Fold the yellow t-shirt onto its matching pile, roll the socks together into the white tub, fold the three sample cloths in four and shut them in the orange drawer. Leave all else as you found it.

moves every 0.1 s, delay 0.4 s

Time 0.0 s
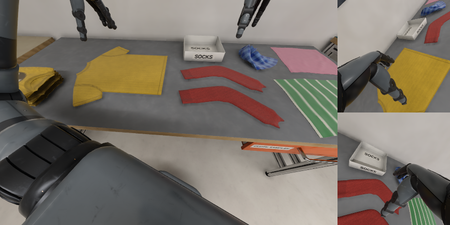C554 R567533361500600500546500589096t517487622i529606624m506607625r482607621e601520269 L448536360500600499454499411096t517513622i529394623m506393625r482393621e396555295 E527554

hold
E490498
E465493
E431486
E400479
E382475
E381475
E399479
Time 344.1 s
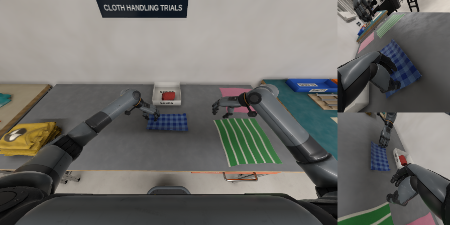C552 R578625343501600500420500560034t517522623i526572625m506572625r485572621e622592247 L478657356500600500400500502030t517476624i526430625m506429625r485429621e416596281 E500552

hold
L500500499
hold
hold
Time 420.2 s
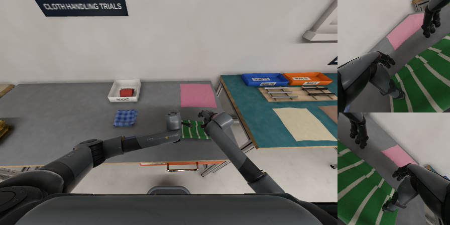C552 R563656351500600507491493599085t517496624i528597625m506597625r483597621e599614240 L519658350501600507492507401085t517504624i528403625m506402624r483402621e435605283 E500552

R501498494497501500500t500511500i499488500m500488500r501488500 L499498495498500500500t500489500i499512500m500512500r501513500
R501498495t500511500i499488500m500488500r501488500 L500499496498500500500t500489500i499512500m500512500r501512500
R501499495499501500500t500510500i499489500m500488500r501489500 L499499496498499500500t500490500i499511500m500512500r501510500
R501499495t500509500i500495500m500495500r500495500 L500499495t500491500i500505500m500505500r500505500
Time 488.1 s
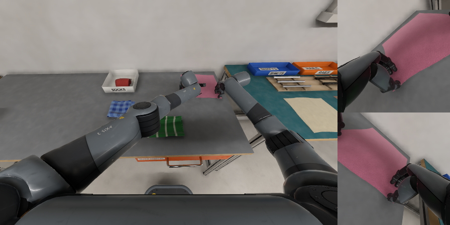C552 R594636397501600501499499600028t516524623i526569625m506569624r485570621e604590283 L536638398500600500501500400028t517475624i526431624m506431625r485430621e488572299 E500552

Rt501504500i500499500m500499500r500495500
Rt501508499i500497500m500498500
Rt501510498i500495499m500497499 Lt500498500i500502500m500503500r500503500
R500505501t501515496i499492498m500495499r500498500 Lt500495500i500503500m500505500r500506500
R500505502t501513496i499492498m500495499r500498500 L500505501i500503500m500505500
R500505503r500498500 L500504503t500495500i500504500m500505500r501506500
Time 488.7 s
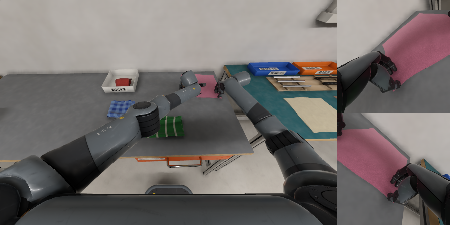C552 R594636397501600501499499600027t517526623i526570624m506569624r486567621e604590283 L536638398500600500501500400028t517476624i526430624m506431625r485430621e488572299 E500552

Rt500505499i500496500m500497500r500497500e498500503 Lt500495500m500505500r501506500e498494504
R501504502t500503500i500497500m500498500r500497500 L500505502t501495500i500504500m500505500r501506500
R501505502t500503499m500498500r500497500 Lt501495500i500504500m500505500r501506500
R500505502499500500500t500505499i500497500m500497500r500497500 L497504502t501500500i500504500m500505500r501506500
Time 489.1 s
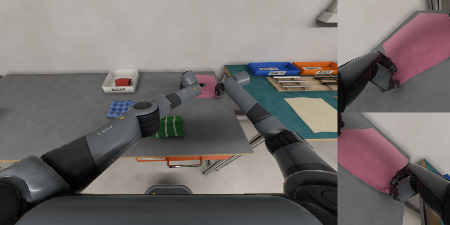C552 R593636398501600501499499600005t518541619i525561622m506563623r486564621e604590283 L536637398500600500501500400022t516473624i525433624m506436625r486436621e489571298 E500552

R500505503 Lt500501500i500504500m500505500r501506500
Ri500497499m500497500r500498500 Li500504500m500505500r501506499
Rt501506498i500496499m500496500r500498500 Li500504500m500505500r501506499
Rr500498500 Li500504500m500505500
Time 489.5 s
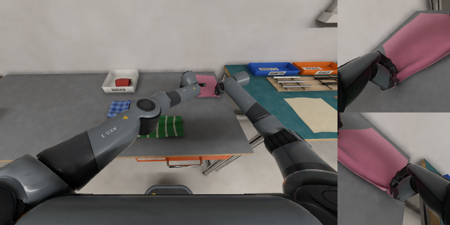C552 R594636398500600501499499600000t518544619i525559622m506561623r486560621e603590285 L537638399500600500501500400011t517468624i525438624m506442625r487443621e488569300 E500552

Rt501506498r500498500 Li500504500m500505500r500503500
Rt501506498i500496499m500497499r500498500 Li500504500e502493501
Rt501507498 Li500505500
Ri500495499m500496499 Li500505500m500501500
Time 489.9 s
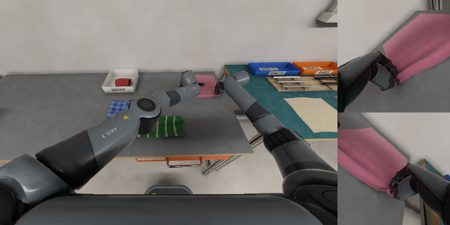C552 R593636399500600501499499600000t518544620i524557623m506558623r486558621e602589285 L536638399500600500501500400007t517469624i524443624m506448625r487451621e488569300 E500552

Rr500499500 Li500505499
Rt501507497 Lt500493499i500502499m500501500
Rt501508497i500495498m500496499r500499500 Lt501486496i500505497m500503498
Rr500499500 Lt502479494i499508497m500505498
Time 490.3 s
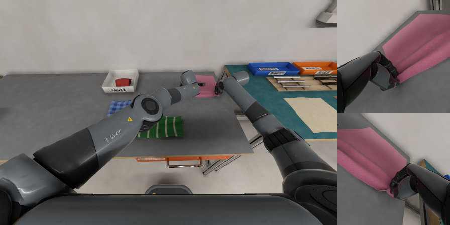C552 R593636399500600501499499600000t518545620i524556623m506558623r487556621e602589285 L536638399500600500501500400003t517470624i524448625m506453624r487453621e488567300 E500552

Lt502481493i499509496m500505497
Rm500496499 Lt502481494
Li499509496
Lm500504498
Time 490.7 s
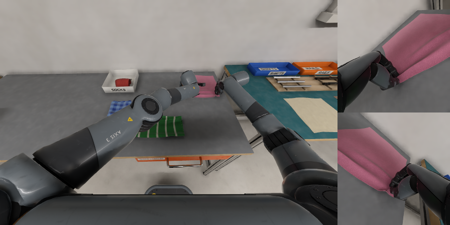C552 R593636399500600501499499600000t518545620i524555623m506557624r487554621e602589285 L536638399500600500501500400000t517466623i524450624m506454624r487453621e488567300 E500552

hold
R501504500 L501501500i499510496e496498505
R501499499 L502497500e487487511
R501494499498500500500r500499500 L501492499t502481493e480480517
R501488498i500495498m500496498 L499487497e478479516
R500484497500500500500 L500484495i499510496e483481513
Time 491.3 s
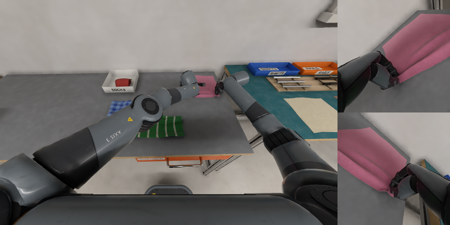C552 R593636399500600501499499600000t518545620i524555623m506557624r487554621e602589285 L536638399500600500501500400000t517466624i524450624m506454624r487453621e488567300 E500552

R499486495501501501500 L500484495501501500500
R500489495502500501500 L500488495502500500500
R500490496502500500500 L500490496502500500500
R500493497502500500500 L501494497
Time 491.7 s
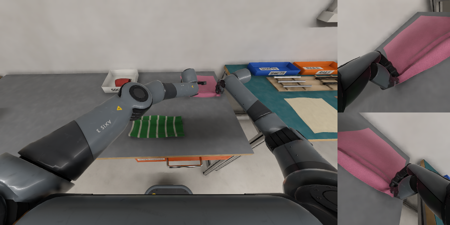C552 R593633398501600499499501600000t518546620i524555623m506556624r487553621e603588284 L536634398500600500501500400000t517466624i524450624m506454624r487453621e481560305 E500552

L500497498501500500500i499510496
hold
L500500500500500500500
L500500500t502480493
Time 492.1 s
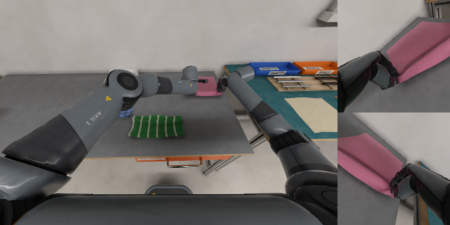C552 R593628396500600502500498600000t517546620i524555623m506556623r487553621e606588282 L536629396500600503501503400000t517466624i524450624m506454624r487453621e475553308 E500552

hold
hold
hold
R499499500
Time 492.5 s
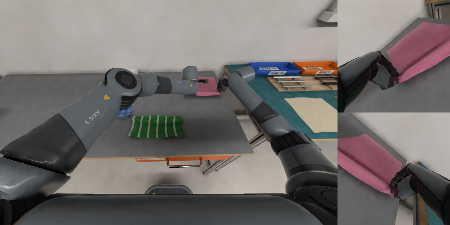C552 R593627396500600503500497600000t518546620i524555623m506556623r487553621e606588281 L536629396500600503501503400000t517466624i524451624m506454624r487453621e474552309 E500552

Rt501507497
hold
L500500500
hold
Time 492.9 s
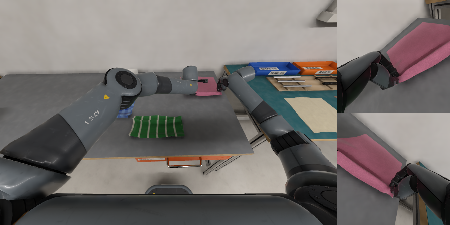C552 R593627396500600502500498600000t518546620i524555623m506556623r487553621e606588281 L536629396500600503501503400000t517466624i524450624m506454624r487453621e474552309 E500552

hold
hold
hold
hold
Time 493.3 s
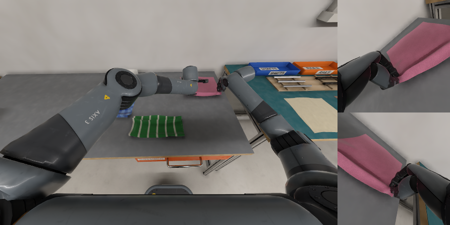C552 R593627396500600502500498600000t517546620i524555623m506556623r487553621e606588281 L536629396500600503501503400000t517466624i524450624m506454624r487453621e474552309 E500552

hold
hold
hold
hold
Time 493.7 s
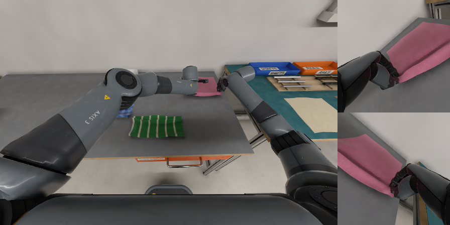C552 R593627396500600502500498600000t517546620i524555623m506556623r487553621e606588281 L536629396500600503501503400000t517466624i524450624m506454624r487453621e474552309 E500552

Rm500496499
hold
hold
hold
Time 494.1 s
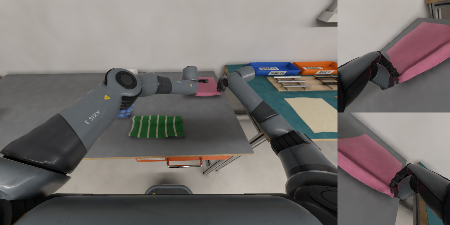C552 R593627396500600502500498600000t517546620i524555623m506556623r487553621e606588281 L536629396500600503501503400000t517466624i524450624m506454624r487453621e474552309 E500552

hold
hold
hold
hold
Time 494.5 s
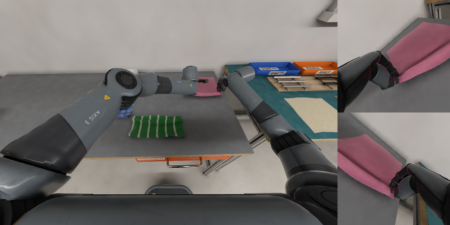C552 R593627396500600502500498600000t517546620i524556623m506556624r487553621e606588281 L536629396500600503501503400000t517466624i524450624m506454624r487453621e474552309 E500552

hold
hold
hold
hold
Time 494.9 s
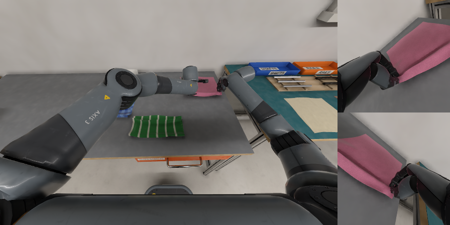C552 R593627396500600502500498600000t517546620i524556623m506556624r487553621e606588281 L536629396500600503501503400000t517466624i524450624m506454624r487453621e474552309 E500552

hold
hold
Rt500490504i500504502m500501501
Rt500494504i500500502m500498501r500496500
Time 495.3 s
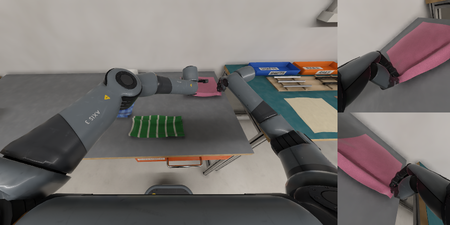C552 R593627396500600502500498600000t517547620i524556623m506554623r487553621e606588281 L536629396500600503501503400000t517466624i524450624m506454624r487453621e474552309 E500552

Rt500496503m500497501r500498500
R500500499t500491501i500504500m500507500r499509500
R499500498500502500500t500486500i501510500m500513500r499516501
R499499498499503500500t500482500i501515500m500514500r498519500
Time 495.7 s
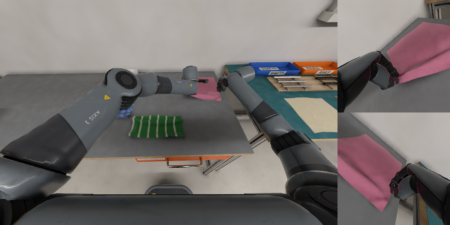C552 R593627396500600502500498600000t517543621i524557624m506554624r487553621e606588281 L536629396500600503501503400000t517466624i524450624m506454624r487453621e474552309 E500552

R498499497499503500500m500513500
R498499497499504499500
R498500496499505499500
R498500496499505500500
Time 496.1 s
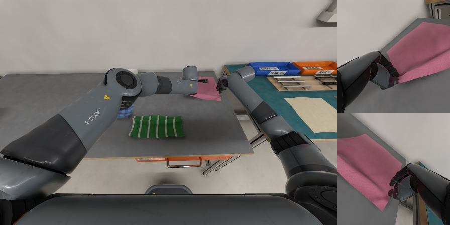C552 R593627395500600502502498600015t517531624i525563625m506562624r486563621e606589281 L536629396500600503501503400000t517466624i524450624m506454624r487453621e474552309 E500552

R498500495499504500500
R498501495500504500500
R498504495500504500500
R498506496500504500500
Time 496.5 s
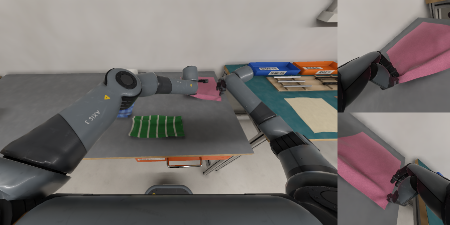C552 R592627394501600501508499600034t517522623i526572625m506572624r485572621e606589281 L536629396500600503501503400000t517466624i524450624m506454624r487453621e474552309 E500552

R499507496500503500500
R499508497500502500500
hold
R500501499500501500500
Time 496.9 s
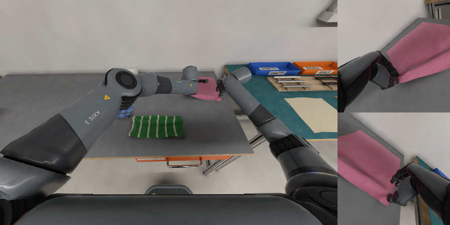C552 R592628392500600500514500599034t517521623i526572625m506572624r485572621e606591279 L536629396500600503501503400000t517466624i524450624m506454624r487453621e474552309 E500552

hold
hold
R499501500
R499503501
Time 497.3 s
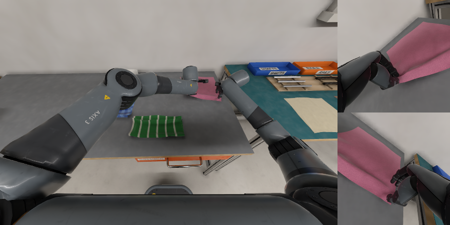C552 R591631391500600500517499599034t517521623i526572625m506572624r485572621e606592278 L536629396500600503501503400000t517466624i524450624m506454624r487453621e474552309 E500552

R499504501
R499505500499499500500
R499505500
R498504500
hold
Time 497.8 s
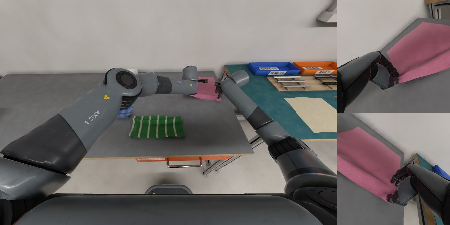C552 R591631391500600500517500599034t517521623i526572625m506572624r485572621e606592278 L536629396500600503501503400000t517466624i524450624m506454624r487453621e474552309 E500552

hold
hold
R500501500
R500503500
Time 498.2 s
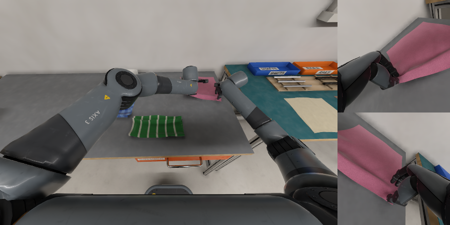C552 R591633391500600500516500599034t517521623i526572625m506572624r485572621e605593279 L536629396500600503501503400000t517466624i524450624m506454624r487453621e474552309 E500552

R500505500
R500506500
R500506500
R500505499
R500506499
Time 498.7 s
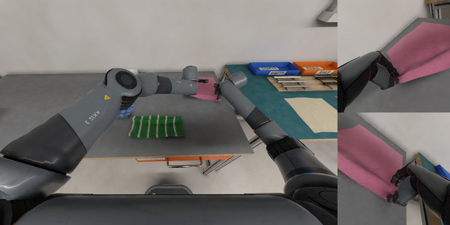C552 R590634391500600500516500599034t517521623i526572625m506572624r485572621e605593279 L536629396500600503501503400000t517466624i524450624m506454624r487453621e474552309 E500552

Rm500500501
R501505499
hold
hold
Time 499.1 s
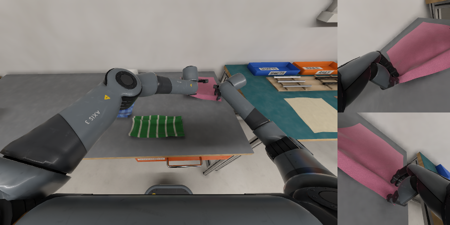C552 R591636392500600500516500599034t517521623i526572625m506572624r485572621e604594279 L536629396500600503501503400000t517466624i524450624m506454624r487453621e474552309 E500552

R500504499i500501500
hold
hold
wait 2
Rt500505500i500496500m500495500r500496500
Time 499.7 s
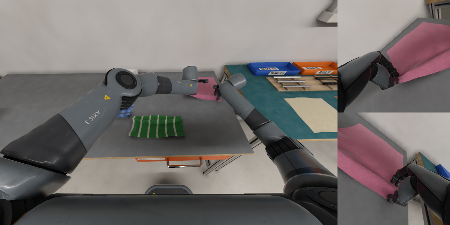C552 R591636392500600500516500599034t517521623i526572625m506572625r485572621e604594279 L536629396500600503501503400000t517466624i524450624m506454624r487453621e474552309 E500552

R501504500
Ri500495500m500495500r500496500
Rt500504500i500495500m500495500r500496500
Rt500504500i500496500m500495500r500496500
Ri500495500m500495500r500496500
Rt500504500i500495500m500495500r500496500
Rt500504500i500495500m500495500r500496500
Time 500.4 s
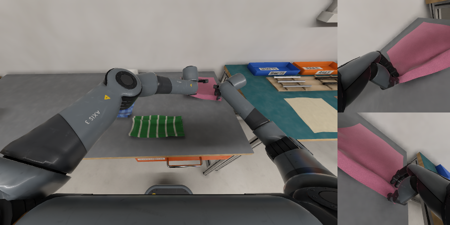C552 R591636392500600500516500599026t516525623i525568625m506567624r486568621e604594279 L536629396500600503501503400000t517466624i524450624m506454624r487453621e474552309 E500552

Rt500504500i500495500m500495500r500496500
Rt501505500i500495500m500495500r500496500
Rt501505500i500495500m500495500r500496500
Rt501506500i500495500m500495500r500496500
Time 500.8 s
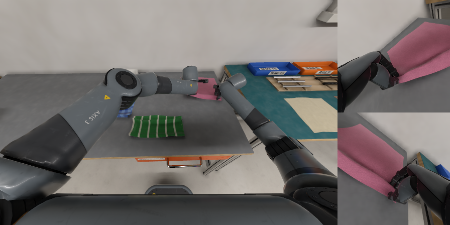C552 R591636392500600500516500599017t516529624i525562625m506561624r486563621e604594279 L536629396500600503501503400000t517466624i524450624m506454624r487453621e474552309 E500552

Rt500502500i500495500m500494500r500495500
Ri499494500m500499499r500495500
Ri499494499r500495500
Rt501509498i500497499m500497499r501493500
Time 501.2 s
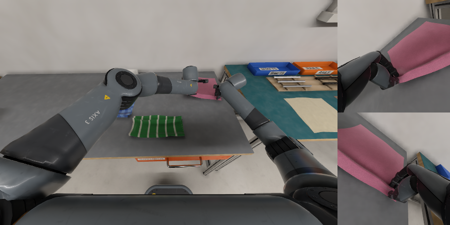C552 R591635392500600500516500599009t516531624i524556625m506556625r486558621e604593279 L536629396500600503501503400000t517466624i524450624m506454624r487453621e474552309 E500552

Rt501514496i500496497m500494498
Rt502520494i499493497m500493498
Rt502519494i499493497r500499500
hold
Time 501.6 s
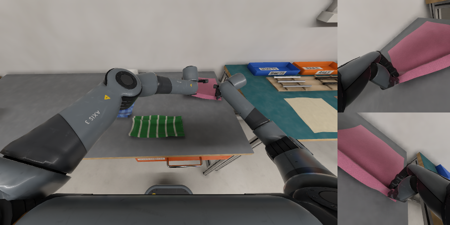C552 R591635392500600500516500599006t516531625i524551625m506555625r487553621e604593279 L536629396500600503501503400000t517466624i524450624m506454624r487453621e474552309 E500552

Ri499492496m500495498
hold
Rt502517494
Ri499491497
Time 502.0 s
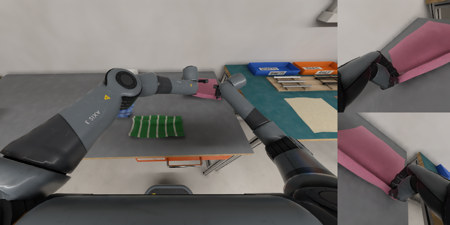C552 R591636392500600500516500599000t517535624i524551624m506552624r487547621e604593279 L536629396500600503501503400000t517466624i524450624m506454624r487453621e474552309 E500552

R500504500
hold
hold
R501504500
hold
hold
R500504500
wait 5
R501496497500499500500 L500499493
R502487493501498500500 L500498486499500500500
R503480490502497500500 L500496481
R503479487501497501500 L501495478499500500500
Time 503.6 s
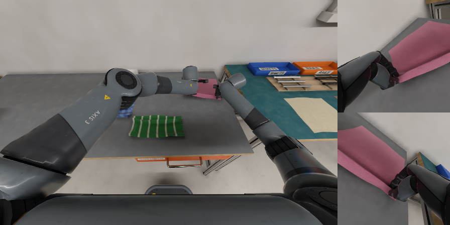C552 R591636392500600500516500599000t517535624i524551625m506551624r487547621e604593279 L536629396500600503501503400000t517466624i524450624m506454624r487453621e474552309 E500552

R503482483500497500500 L502495475
R503486480500496500500 L502495474499500500500e489484502
R504488476499496500500 L502495473e489484501
R505488472499496501500 L502495471499500500500e491483500
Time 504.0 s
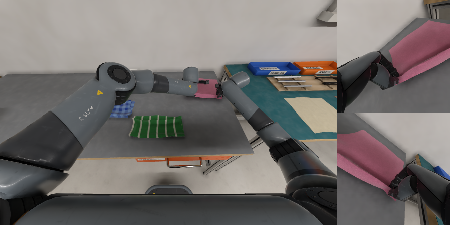C552 R591631389500600501513499599000t517535624i524551625m506551624r487547621e607593276 L536628391500600502501502400000t517466624i524450624m506454624r487453621e469548310 E500552

R504490468499497500500 L503495468
R504490467498498500500 L503493468498500500500
R504491467 L503494467
R504492466498500500500 L503493467498501500500
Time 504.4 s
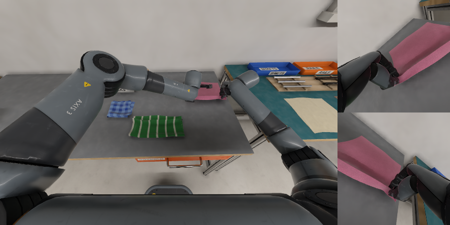C552 R593625381500600501508499600000t517535624i524551625m506551624r487547621e613592269 L537626380500600501501501400000t517466624i524450624m506454624r487453621e464541311 E500552

R503493465497500500500 L502493466e495486498
R503493465 L502493465498500501500
R502493465497500501500 L501493465497500501500
R501494464496500501500 L500494465496500500500
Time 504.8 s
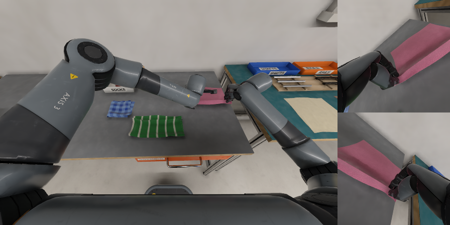C552 R594620367500600500505500600000t517535624i524551625m506551624r487547621e620591257 L539623366500600500501500400000t517466624i524450624m506454624r487453621e460536311 E500552

R500494465496500500500 L500495466496500500500e498490498
R500495466495500500500 L500496466496500500500
R501496466495500500500 L500496467495500500500
R501496467495500500500 L500496468495500501500
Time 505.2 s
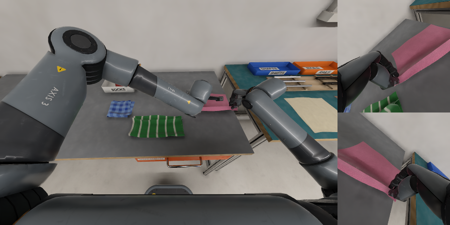C552 R595617351499600497505503600000t517535624i524551625m506551624r487547621e624589245 L539620351500600497500497400000t517466624i524450624m506454624r487453621e458530310 E500552

R501496469495500500500 L500497469495500501500
R501497470495501500500 L500497470496500500500e500496499
R500498471495501501500 L499498472496500500500e502494498
R500498473496500501500 L499498474496500500500
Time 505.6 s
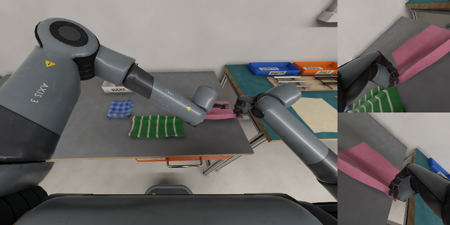C552 R595615336499600491505509600000t517535624i524551625m506551624r487547621e626587233 L540618336501600491500491400000t517466624i524450624m506454624r487453621e457527310 E500552

R501498479497500500500 L500499480497500500500
R501498487 L500499486
R503498491498500499500e477535500 L500499489498500500500
R502499490e446572514 L500499490
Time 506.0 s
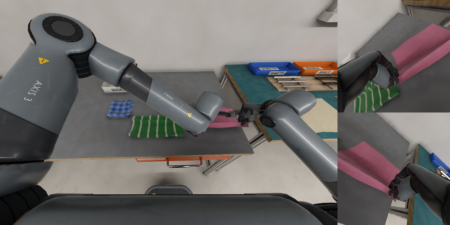C552 R596613323499599485505515599000t517535624i524551625m506551624r487547621e626586224 L540616322500599485501485401000t517466624i524450624m506454624r487453621e457525309 E500552

R500499491e423581528 L499500490498500501500
R498500490497500500500e416565537 L499500490
R497500489e426542535 L499500490499501500500
R498501492497499500500e452521524 L499500492499501500500
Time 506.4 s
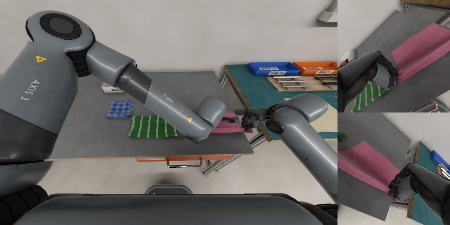C552 R596613316499598483505517598000t517535624i524551625m506551624r487547621e621592219 L540616315501598482501482402000t517466624i524450624m506454624r487453621e457525309 E500552

R499501496e480507512 L499500496499500500500
hold
hold
hold
